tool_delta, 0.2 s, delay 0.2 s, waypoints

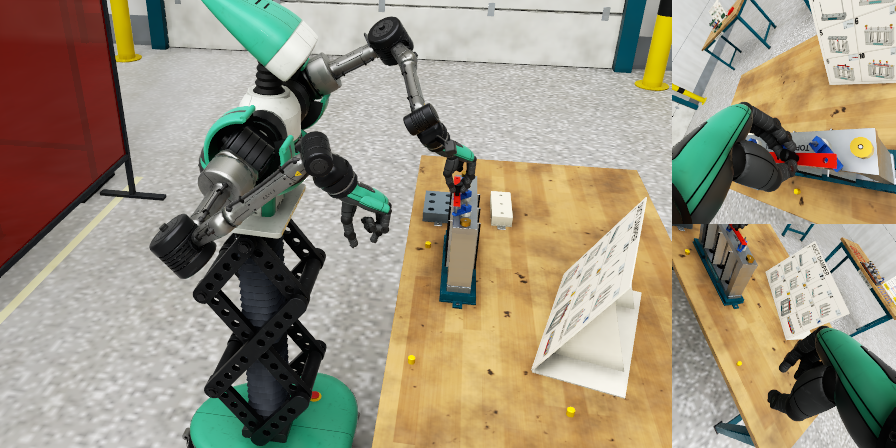R 54 660 1134, -2 100 0, 91 2 41, 14, tips 15 26 124, 15 67 125, 6 44 74, -10 40 66, -21 39 59. L 296 743 1525, 1 100 10, -92 5 -39, 7, tips 15 -35 124, 24 -57 125, 5 -57 125, -10 -43 56, -22 -41 51. Base. Camera 1012, 0 49 87, 100 0 0

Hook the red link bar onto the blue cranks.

R499500500499500502499t500500500i500500500m500499500r500500500l500500500 L501500506500501500493t501490497i498507497m500504498r500500499l501501501 B500500500
